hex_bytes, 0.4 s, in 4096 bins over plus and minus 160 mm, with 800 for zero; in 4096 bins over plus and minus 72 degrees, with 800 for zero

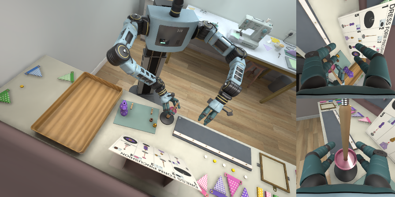R 310 778 396, 65 47 -59, -67 0 -74, 47, tips 19 -32 131, 19 31 131, -19 34 131, -19 -35 131. L 430 655 286, -40 77 -50, -53 -64 -55, 44, tips 18 30 131, 19 -31 131, -19 -30 131, -19 30 131. Base. Camera 937, 14 85 51, 99 -16 0

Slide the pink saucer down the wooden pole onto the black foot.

6AF7FE8AF8008008009478008008008008008008007E67F380081A7F38008008008008008009A0800800800800800800800800800800800800800800800
